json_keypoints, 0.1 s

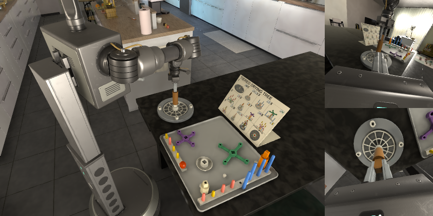R 545 -60 990, 0 0 -100, -67 -74 0, 18. L 482 208 988, 30 -95 0, -95 -30 0, 0. Base. Camera -272 -827 1753, 52 57 -64, 71 -70 -5
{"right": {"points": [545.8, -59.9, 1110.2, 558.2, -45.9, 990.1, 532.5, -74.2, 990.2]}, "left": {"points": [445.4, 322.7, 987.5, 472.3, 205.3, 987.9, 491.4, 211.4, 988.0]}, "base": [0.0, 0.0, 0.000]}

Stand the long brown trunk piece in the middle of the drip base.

{"right": {"points": [546.0, -59.7, 1097.4, 552.4, -52.3, 977.3, 538.8, -67.3, 977.4]}, "left": {"points": [445.3, 322.8, 987.5, 472.0, 205.4, 987.8, 491.5, 211.6, 987.9]}}
